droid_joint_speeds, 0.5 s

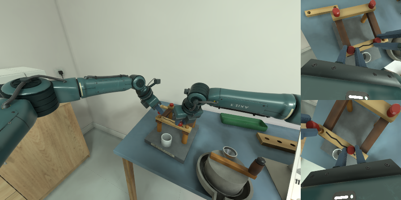R joints 101 34 -98 99 -101 71 -127, 547 -106 141, 41 10 -91, 26 -97 0, 26. L joints 104 20 -104 73 113 -51 -13, 605 -3 168, 28 -50 -82, -87 -49 0, 25. Torso joints 278. Base. Camera 120 7 476, 89 7 -45, 8 -100 0

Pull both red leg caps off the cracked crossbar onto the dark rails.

[0.03, 0.13, 0.04, -0.13, 0.11, 0.02, -0.28, 1.00, -0.17, -0.34, 0.05, -0.63, 0.12, -0.08, -0.31, 1.00, 0.002, 0.000, 0.000, 0.000]
